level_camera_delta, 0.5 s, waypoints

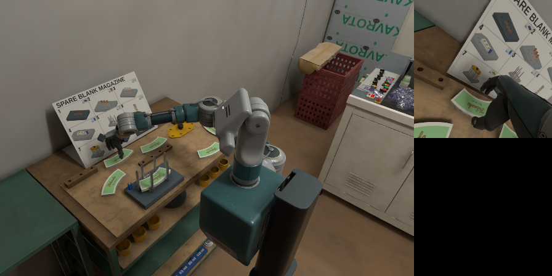R -348 872 1005, 0 100 0, -69 0 72, 62, tips 15 9 125, 24 85 125, 6 85 125, -10 40 66, -21 39 60. Base. Camera 936, 3 61 79, 100 -5 0

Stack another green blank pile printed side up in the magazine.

R499529500500500500497t500502500i500497500m500497500r500501500l500501500 B500500500
